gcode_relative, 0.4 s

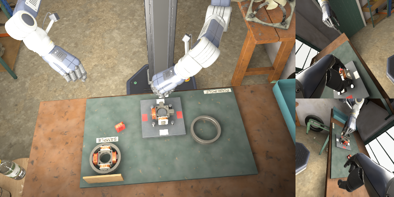R 380 -350 958, 0 0 -100, 50 87 0, 27, tips 15 18 124, 14 76 125, 6 44 74, -10 40 66, -22 40 59. L 448 -41 912, -1 0 -100, -5 100 0, 16, tips 15 -26 124, 15 -69 125, 6 -45 63, -10 -43 56, -22 -42 51. Camera 923 -97 1644, -53 0 -85, 7 100 -4

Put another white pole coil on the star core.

T1 G91 G1 X0.0 Y0.0 Z0.0 A0.0 B0.0 C0.0 S26.9
T2 G91 G1 X0.6 Y-8.9 Z-37.3 A0.4 B0.2 C-2.5 S0.7
